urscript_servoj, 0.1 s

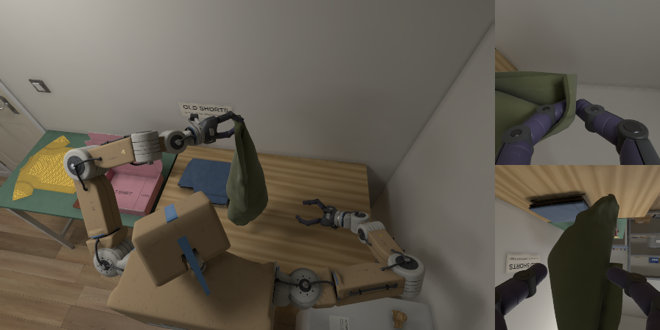R joints 93 77 -124 100 -5 42 -29, 398 -286 1080, 29 88 -38, -95 32 0, 59, tips 0 -38 146, 0 37 146. L joints 139 21 -86 99 -50 -7 -36, 457 -32 1511, 71 -65 -27, 20 -18 96, 0, tips 0 4 147, 0 -11 147. Torso joints 615. Base. Camera -172 -202 2144, 58 14 -80, 18 -98 -5
servoj([1.6304, 1.3492, -2.1714, 1.7540, -0.0883, 0.7392, -0.5142]) # right
rq_move(135) # right
set_thumb([0.000, -0.038, 0.146]) # right
set_index([0.000, 0.037, 0.146]) # right
servoj([2.4222, 0.3660, -1.4950, 1.7303, -0.8766, -0.1220, -0.6267]) # left
rq_move(255) # left
set_thumb([0.000, 0.004, 0.147]) # left
set_index([0.000, -0.011, 0.147]) # left
set_torso([0.615])
set_base([0.000, 0.000, 0.0000])

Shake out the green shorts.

servoj([1.6258, 1.3523, -2.1733, 1.7568, -0.0848, 0.7350, -0.5224]) # right
rq_move(134) # right
set_thumb([0.000, -0.039, 0.146]) # right
set_index([0.000, 0.038, 0.146]) # right
servoj([2.4234, 0.3664, -1.4939, 1.7310, -0.8771, -0.1213, -0.6254]) # left
set_thumb([0.000, -0.028, 0.124]) # left
set_index([0.000, 0.034, 0.114]) # left
set_base([0.000, 0.000, -0.0001])
